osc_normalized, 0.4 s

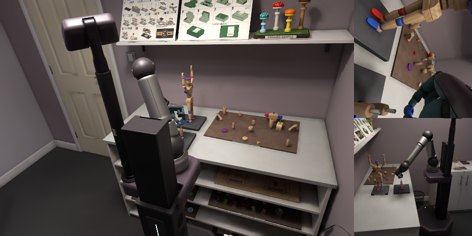R 429 113 145, -29 -50 -82, 86 -51 0, 6, tips 15 33 124, 15 61 125, 7 45 63, -10 42 56, -22 41 51. Base. Camera -644 -398 859, 77 39 -50, 39 -91 -10

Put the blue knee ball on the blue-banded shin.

[-0.008, 0.020, -0.017, 0.000, -0.002, 0.004, 1.00, 0.000, 0.000, 0.000, 0.000, 0.000, 0.000, 0.000, 0.000, 0.000, 0.000, 0.000, 0.000, 0.000, 0.000, 0.000, 0.000, 0.000, 0.000]
